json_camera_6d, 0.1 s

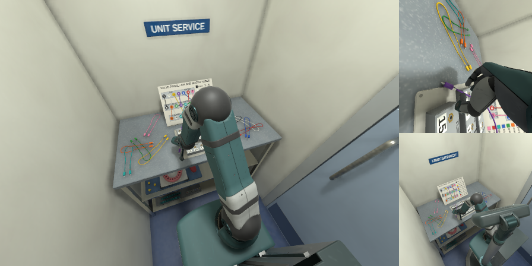R -121 80 876, 20 33 92, -85 -41 33, 12, tips 18 28 107, 17 67 108, 6 43 74. Base. Head -19 47. Camera 740, 0 -68 -73
{"arm": {"position": [-0.121, 0.080, 0.876], "rotation": [-0.483, 0.852, -0.202, -0.853, -0.406, 0.330], "gripper": 0.012, "thumb": [0.018, 0.028, 0.107], "index": [0.017, 0.067, 0.108], "middle": [0.006, 0.043, 0.074]}, "base": [0.000, 0.000, 0.000], "head": [-0.327, 0.820]}

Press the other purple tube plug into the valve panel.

{"arm": {"position": [-0.130, 0.089, 0.877], "rotation": [-0.399, 0.897, -0.193, -0.892, -0.330, 0.310], "gripper": 0.012, "thumb": [0.018, 0.028, 0.107], "index": [0.017, 0.067, 0.108], "middle": [0.006, 0.043, 0.074]}, "base": [0.000, 0.000, 0.000], "head": [-0.327, 0.820]}
